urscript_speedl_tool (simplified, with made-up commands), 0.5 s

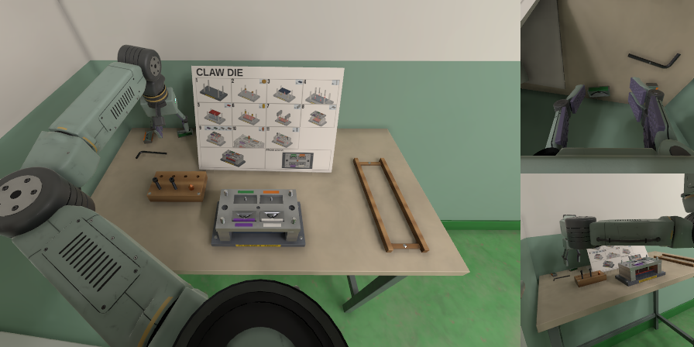R -286 464 598, -5 96 27, -98 1 -20, 72. Base. Head 0 49. Camera 545, 0 76 66, 100 0 0

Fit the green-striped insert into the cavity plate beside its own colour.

speedl(in_tool([-0.067, -0.035, 0.071, 0.00, -0.01, 0.02]), a=5)
rq_move(102)
set_base([0.000, 0.000, 0.000])
set_head([0.00, 0.00])
